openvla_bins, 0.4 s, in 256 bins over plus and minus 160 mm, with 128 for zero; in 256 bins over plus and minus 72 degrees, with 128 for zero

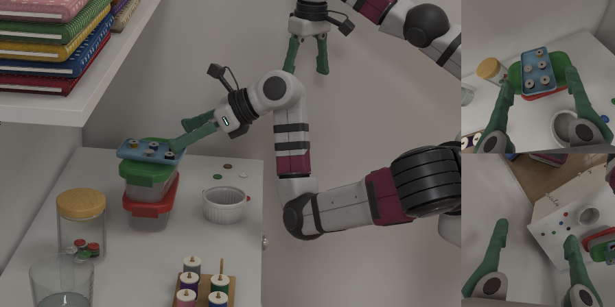R 156 -169 1520, -6 91 42, -74 24 -63, 100. L -91 -36 1382, -86 38 34, 18 -39 90, 92. Camera 734, 6 -91 -42

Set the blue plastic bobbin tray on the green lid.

128 128 128 128 128 128 255 181 121 121 129 126 131 234
